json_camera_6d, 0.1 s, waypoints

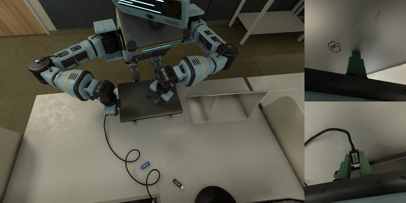R -202 57 763, -1 49 87, -7 -87 49, 20. L 21 -1 773, -23 50 84, 76 63 -17, 0. Base. Camera 774, 2 -48 -88
{"right": {"position": [-0.202, 0.057, 0.763], "rotation": [-0.998, 0.052, -0.041, -0.066, -0.872, 0.485], "gripper": 0.020}, "left": {"position": [0.021, -0.001, 0.773], "rotation": [0.607, -0.598, 0.523, 0.761, 0.627, -0.167], "gripper": 0.000}, "base": [0.000, 0.000, 0.000]}

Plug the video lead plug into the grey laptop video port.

{"right": {"position": [-0.197, 0.056, 0.762], "rotation": [-0.978, 0.077, -0.195, -0.161, -0.872, 0.462], "gripper": 0.000}, "left": {"position": [0.021, 0.007, 0.788], "rotation": [0.608, -0.602, 0.518, 0.762, 0.626, -0.166], "gripper": 0.000}, "base": [-0.001, 0.000, 0.000]}
